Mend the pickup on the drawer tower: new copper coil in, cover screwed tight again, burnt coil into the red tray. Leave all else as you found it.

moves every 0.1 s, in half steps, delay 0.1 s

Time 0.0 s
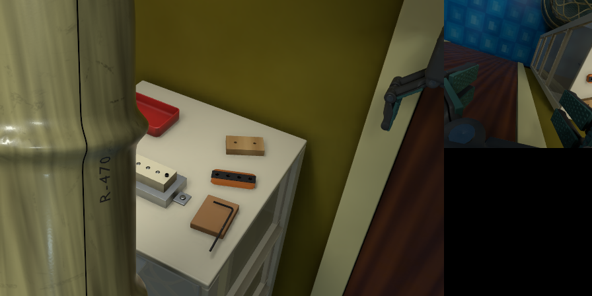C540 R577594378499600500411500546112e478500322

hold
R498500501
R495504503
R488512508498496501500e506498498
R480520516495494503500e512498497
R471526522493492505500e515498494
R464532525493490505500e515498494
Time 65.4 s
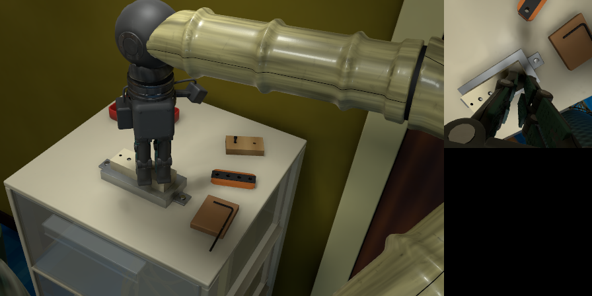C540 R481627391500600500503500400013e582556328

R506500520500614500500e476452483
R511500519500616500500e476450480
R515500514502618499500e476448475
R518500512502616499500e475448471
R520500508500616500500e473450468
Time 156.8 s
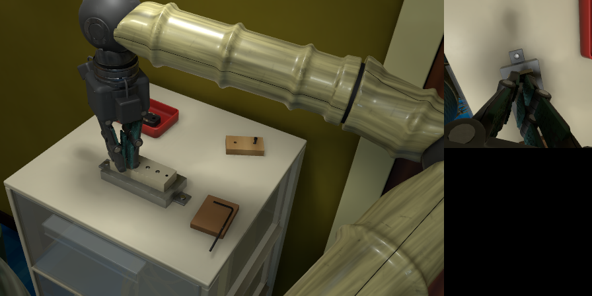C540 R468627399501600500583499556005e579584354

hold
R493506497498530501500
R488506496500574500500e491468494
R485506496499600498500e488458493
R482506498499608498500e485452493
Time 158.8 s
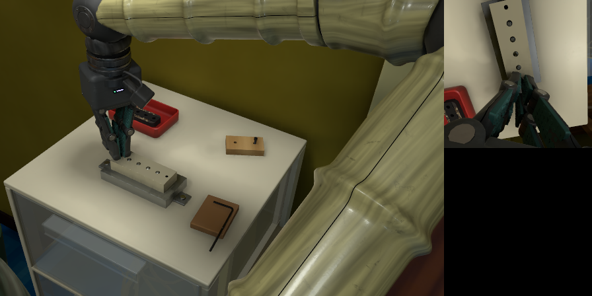C540 R464627406500600499411500454005e559538340

R501506497500504500500
hold
R502506499500510500500
R502506499500524500500
R504506499500536500500e490484490
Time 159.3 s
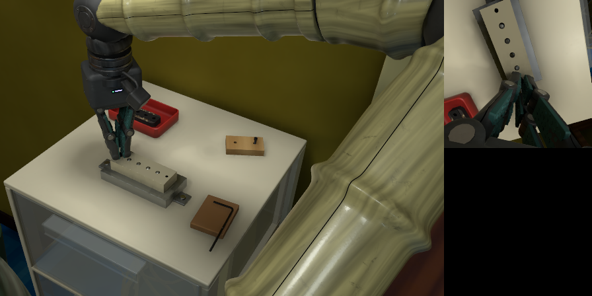C540 R464627406500600500409500460005e558536339

R504504499500540500500
R504504499500540500500
R504504499500540500500e486480490
R506504498499542498500
R505504497499542498500
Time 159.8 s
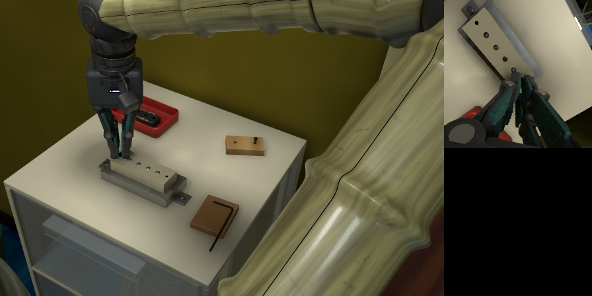C540 R466627406500600500400500493005e555531336

R503504498500540500500e485482489
R505504497500540500500
R500500500500498500500
hold
hold
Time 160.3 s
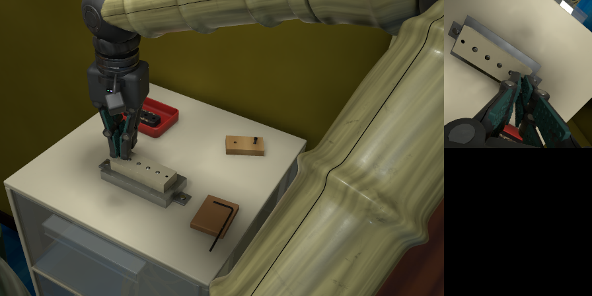C540 R466627406501600500400501510005e553529334

hold
hold
R500500500500502500510
R500496500500500500507
R504484502500496500500
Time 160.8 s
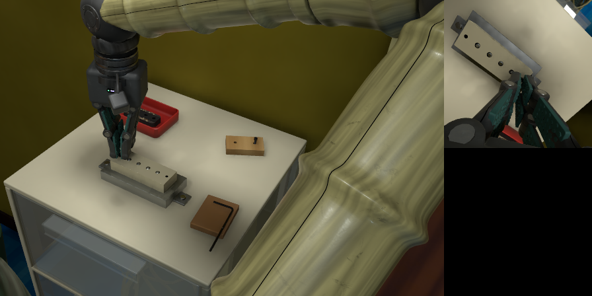C540 R466627406500600499400500510009e553529334

R513474505502490499506e515504490
R530480511502478499500e532518490
R548494518503464501500e548532492
R567500524504450502500e563546489
R581500529506440501500e572558485
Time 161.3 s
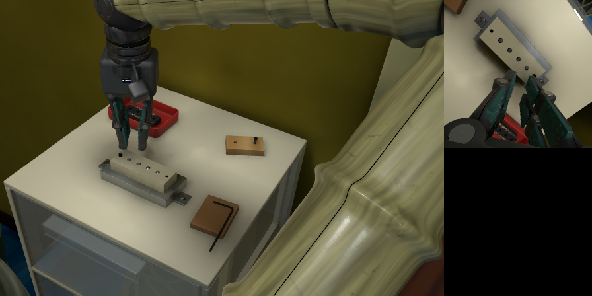C540 R474623409500600501401500489019e563535331

R587500532506436501500e574566484
R586502533504434502500e570566481
R585502532504434502500e564564480
R585502532504434502500e559562479
R585500532505434504500e552560481
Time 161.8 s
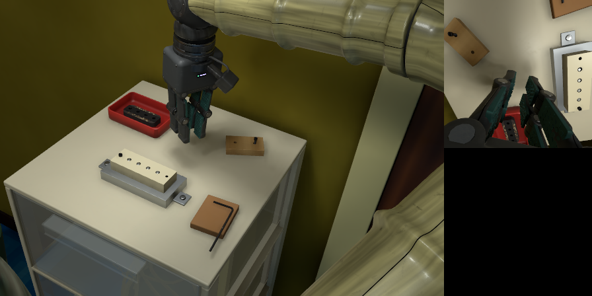C540 R497623417496600504424500434019e582553326

R584500530505436504500e546558483
R573500525504446502500e535548488
R555502520501458502500e523536494
R533510513500470500500
R518516509500482500500
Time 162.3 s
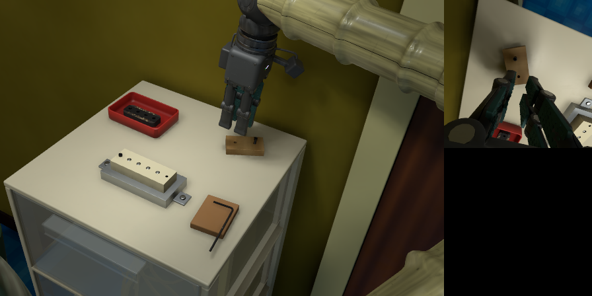C540 R517624424490599503465500406019e590565323

R508512504
hold
hold
hold
hold
R502508499501500502497
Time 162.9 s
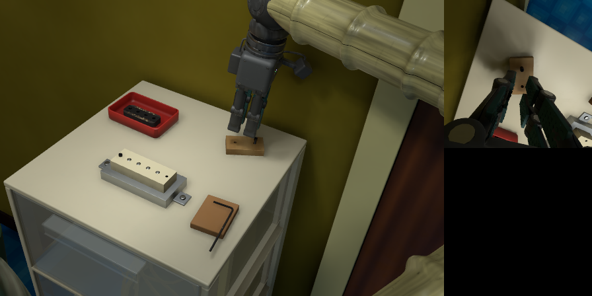C540 R518626425490599503470500405019e591565323

R506516498
R506522498
R503520501
R498512501
R498504501
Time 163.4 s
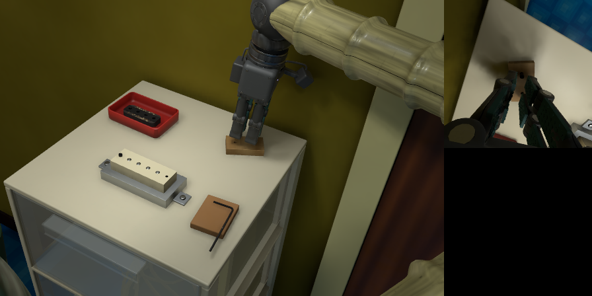C540 R519630425489599503470500405016e592567323

hold
R500500500502500499484
hold
hold
hold
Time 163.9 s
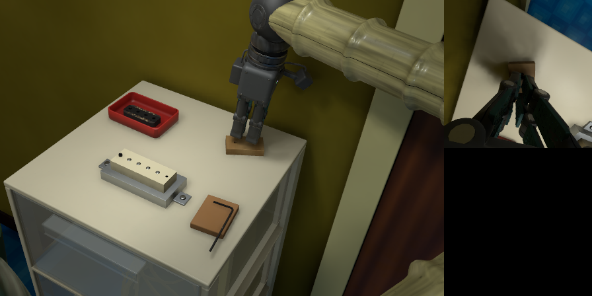C540 R519630425490599504470501405006e592567323

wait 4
R499482498e500500500
R499464498
R499450498
R496446498500496500500
R492456491500484500500
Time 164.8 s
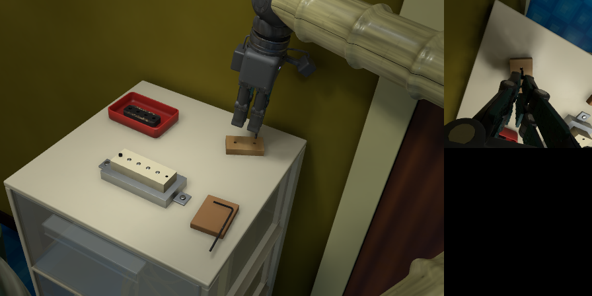C540 R519622425490599504470501405006e591565322

R486472483500468500500e501502502
R479490473499452498500e505514504
R471498464497438499500e506518505
R464500454498424501500e506518505
R461498449500416500500e506516505
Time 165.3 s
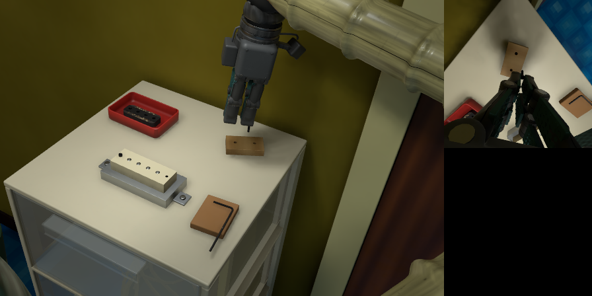C540 R513617416490599498519500402006e592566322

R461500449500416500500e506518508
R460500452498414501500e503518512
R461502449498414501500e500518514
R461500449498414501500e500516514
R461498449500416500500e498516518
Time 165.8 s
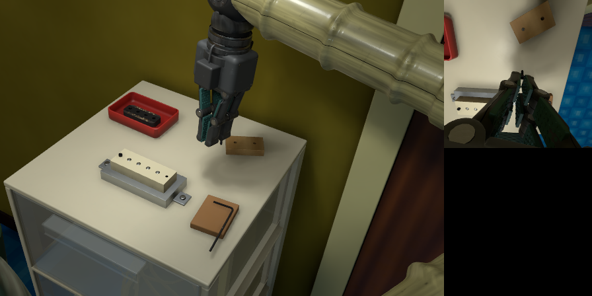C540 R503617404494600492579500439006e593570324

R461500449500414500500e497518521
R462502451498414501500e495514521
R462500451498416501500e493512522
R464500454500422500500e493512522
R467500459500430500500e493512522
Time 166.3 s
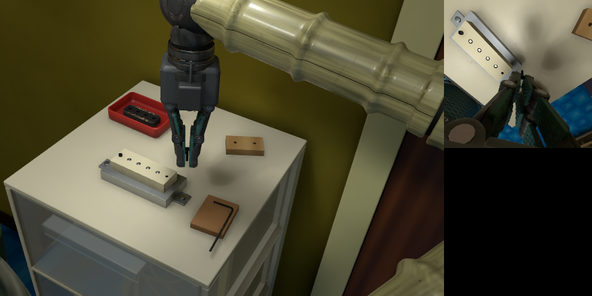C540 R492617390502600491598500520006e591574330

R478502471497450499500
R487502485498470501500
R493502493
R498500497500496500500
hold
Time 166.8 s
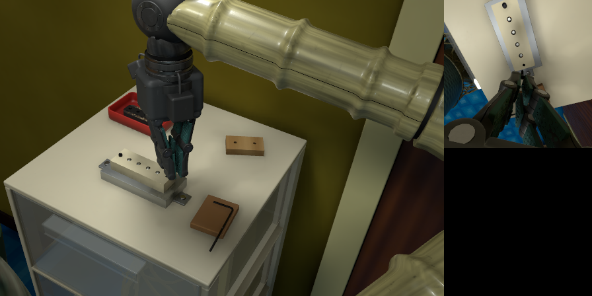C540 R489618385504600491589500545006e591576332

hold
R498500501
R498504504
R497506507503500501500
R498508508504500502500
R499510506
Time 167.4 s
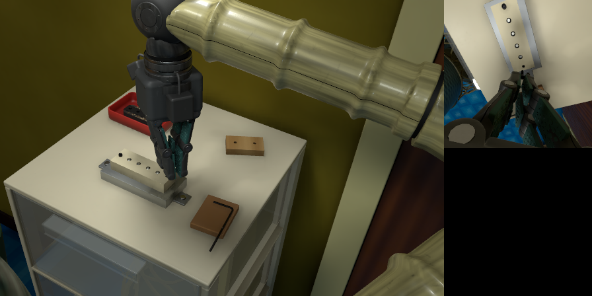C540 R489619386504600492589500545006e591576332

R499512503
R500510500
R499510498
R499512498
R498512501
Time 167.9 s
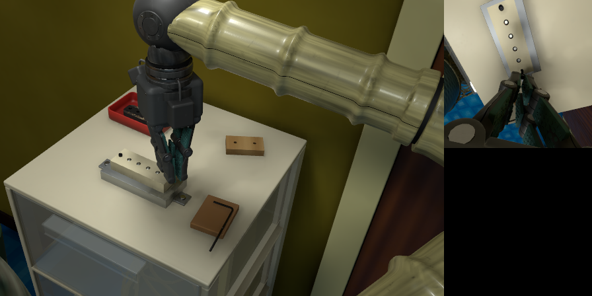C540 R489622387504600493589500545006e591577333

R498510501e502510503
R500510500e502512503
R500512500
R498512501
R498510501
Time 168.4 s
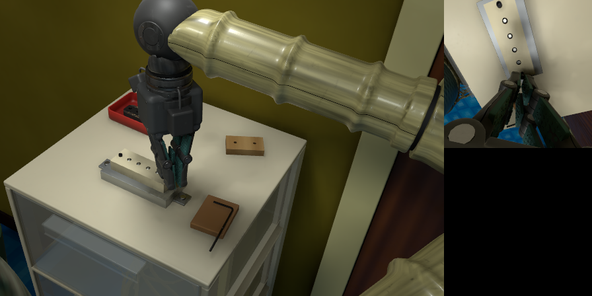C540 R489625387504600493589500545006e592580333

R498510501
R499512498
R499512498
R500500500
hold
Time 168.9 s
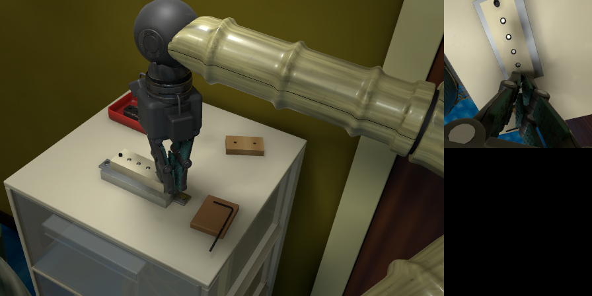C540 R489627387504600494589500545006e592580333

hold
R499500498
hold
hold
R498502497508500504500
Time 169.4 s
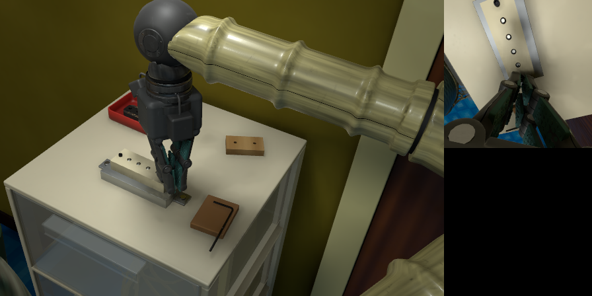C540 R489627387504600493589500545006e592580333

R495502496515508507500
R489502495511542505500e508494483
R484500494503578501500e494470492
R478500496500598500500e485456496
R478500500500602500500e482452495
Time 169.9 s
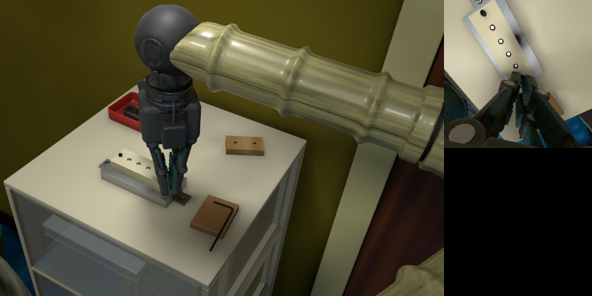C540 R487627386501600500600499507006e592575330

R478500503501604502500e481454496
R480500506500606500500e479454497
R482500510500606500500e477452499
R485500513500608500500e475448495
R489500515501606502500e475450493
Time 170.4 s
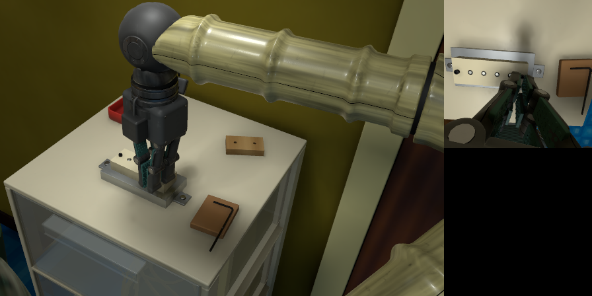C540 R482627388501600500562499422006e586562329

R491500516501608502500e476452490
R495500518500612500500e473450489
R499500520500616500500e472448488
R504500519500618500500e472448483
R509500516500618500500e471446479
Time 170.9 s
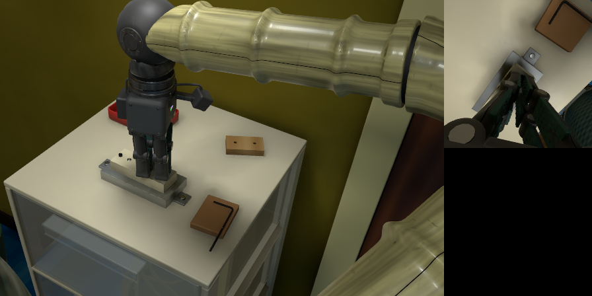C540 R481627393500600500466500406006e579549326

R512500514502620499500e470446474
R516500509501620497500e469444473
R518500505499620498500e467444469
R518498502500618500500e465442466
R519498496499618498500e461442464
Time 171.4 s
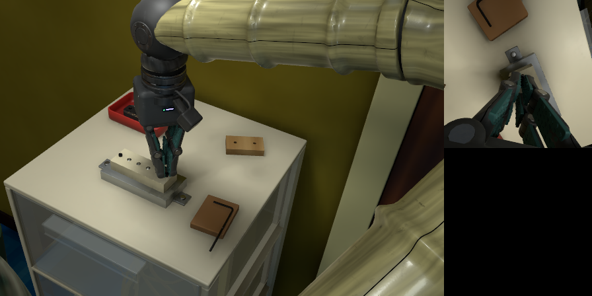C540 R486627397500600500401500487006e571535318

R519498492499620498500e456440460
R517498489499620498500e450438459
R514498485499618498500e443436459
R509498482497616499500e436434459
R508498480499616498500e426432459
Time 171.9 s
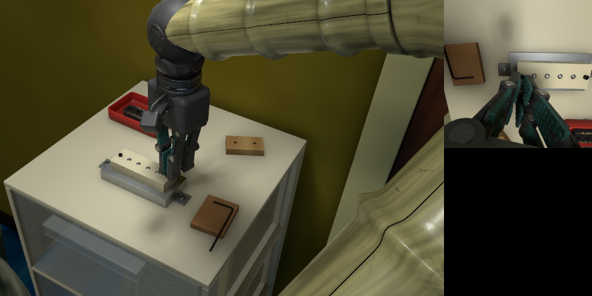C540 R490627394500600500443500582006e558519308

R503498479500614500500e420434461
R500498486500576500500e444458475
R498498494498530501500
R499498498498506501500
hold
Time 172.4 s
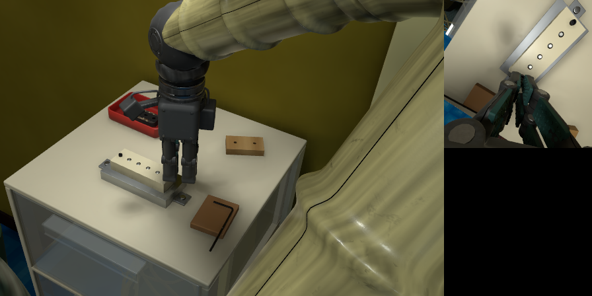C540 R491627391500600500506500600006e547510302

R497496499500500500510
R497496499500500500507
R498496501500494500500
R495500506500456500500
R489502512500410500500e561548533
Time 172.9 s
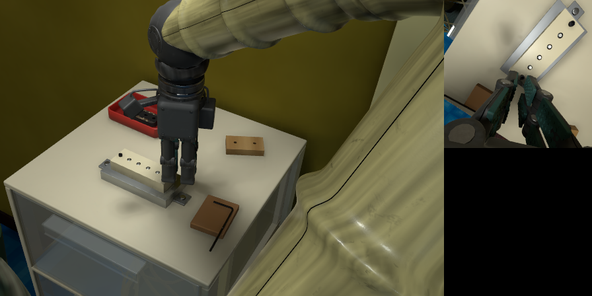C540 R491627391500600500501500600013e548511303

R489504515500386500500e577566542
R490502514500384500500e573568540
R488500511500384500500e563564539
R486500507500384500500e555562538
R485502506500384500500e549562537
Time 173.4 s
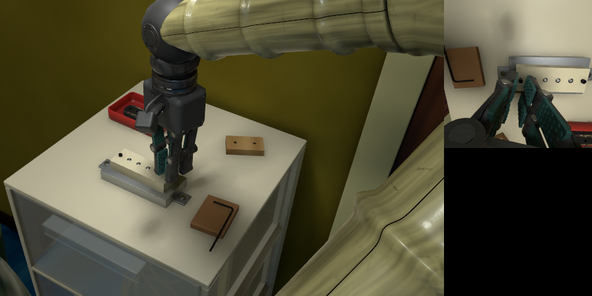C540 R488627394500600500414500551013e566528314

R484502501500382500500e544560536
R484500499500384500500e539556532
R485502496500382500500e536556531
R485502493498384501500e532556529
R488500489498384501500e530556526
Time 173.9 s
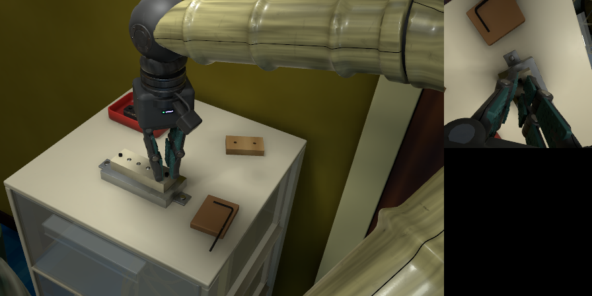C540 R484627394500600500415501447013e577543322

R490502490500386500500e527552522
R494502487500386500500e526550521
R495500486500388500500e527552518
R497500485500388500500e526552514
R503502486500390500500e525550512
